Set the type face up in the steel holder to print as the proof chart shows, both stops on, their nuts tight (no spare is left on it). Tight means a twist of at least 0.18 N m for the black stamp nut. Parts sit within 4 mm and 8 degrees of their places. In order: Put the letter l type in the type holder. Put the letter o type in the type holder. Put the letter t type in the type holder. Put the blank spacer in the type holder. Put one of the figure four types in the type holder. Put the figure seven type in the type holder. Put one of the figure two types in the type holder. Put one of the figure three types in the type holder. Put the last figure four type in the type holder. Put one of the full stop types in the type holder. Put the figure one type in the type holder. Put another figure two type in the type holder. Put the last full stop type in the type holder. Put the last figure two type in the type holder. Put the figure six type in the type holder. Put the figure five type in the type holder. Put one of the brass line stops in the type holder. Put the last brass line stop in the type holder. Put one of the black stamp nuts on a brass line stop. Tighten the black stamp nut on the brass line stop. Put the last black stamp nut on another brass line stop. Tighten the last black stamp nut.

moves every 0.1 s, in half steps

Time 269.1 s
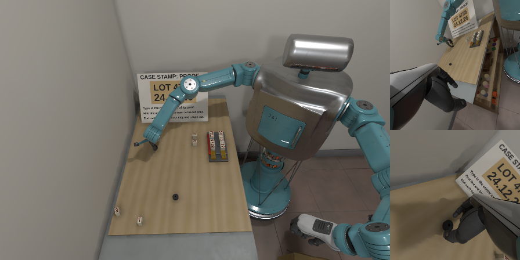C546 R440721436500600500481500598024t515519624i515574626m507544574e491643458 L576665299503600500580498440021t515478625i515428626m507457574e643636325

R500514500t500504500i500494500
R500508500t500504500i500494500
Rt500504500i500494500
Rt500504500i500493500
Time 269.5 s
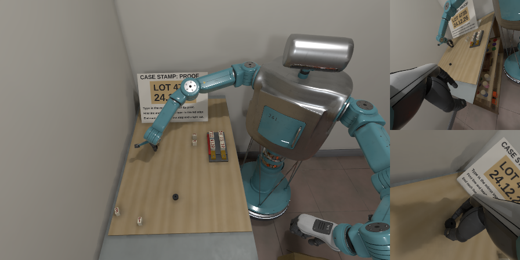C546 R440723436500600500481500598016t515524624i515566626m507544574e492645457 L576665299503600500580498440021t515478625i515428626m507457574e643636325

Rt500504500i500496500
Rt500503499i501495498
Rt500507498i501492497m500500498
Rt501511497i502489496m500500497
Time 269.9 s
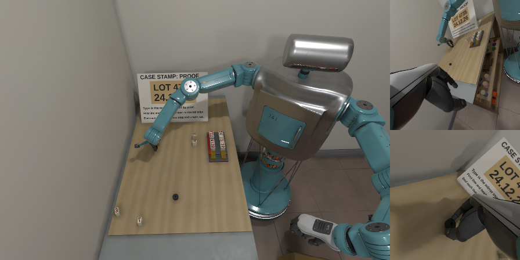C546 R440723435500600500481500598014t515524624i515563625m507544573e492645457 L576665299503600500580498440021t515478625i515428626m507457574e643636325

R500494500m500500497
R500484500m500500497
R500466500501498502500m500500497
R502448499m500500497
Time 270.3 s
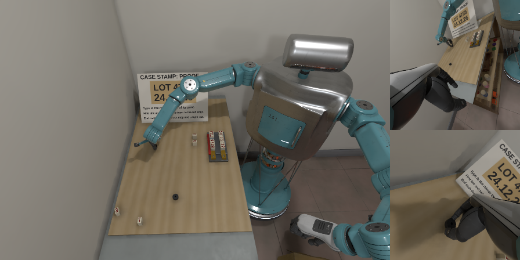C546 R440720435500600500481500598013t515525624i516563625m507544569e491642459 L576665299503600500580498440021t515478625i515428626m507457574e643636325

R513434494500490500500
R529430486499478498500m500500497
R549440476500462500500
R565456466500448500500i501490498m500500497
